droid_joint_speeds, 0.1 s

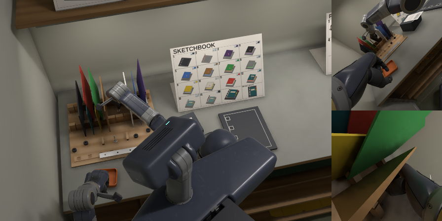R joints 9 59 -20 36 -1 -59 13, 733 -276 47, -3 -18 -98, 99 -15 0, 0, tips 15 39 124, 16 55 125, 6 44 69, -10 40 61, -21 40 55. L joints 36 18 -55 127 33 -92 -11, 380 43 139, 8 -11 -99, -65 75 -14, 8, tips 15 -31 124, 15 -62 125, 6 -44 74, -10 -40 66, -22 -39 60. Torso joints 569. Base. Camera -309 316 1422, 48 -41 -77, -68 -73 -4

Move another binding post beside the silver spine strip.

[0.00, 0.00, 0.00, 0.00, 0.00, 0.00, 0.00, 1.00, 0.000, 0.000, 0.000, 0.000, 0.000, 0.000, 0.000, 0.000, 0.000, 0.001, 0.009, -0.006, 0.000, 0.000, 0.000, 0.00, 0.00, 0.00, 0.00, 0.00, 0.00, 0.00, 0.92, 0.000, 0.000, 0.000, 0.000, 0.000, 0.000, 0.000, 0.000, 0.000, 0.000, 0.000, 0.000, 0.000, 0.000, 0.000, 0.000, 0.000, 0.000, 0.00]
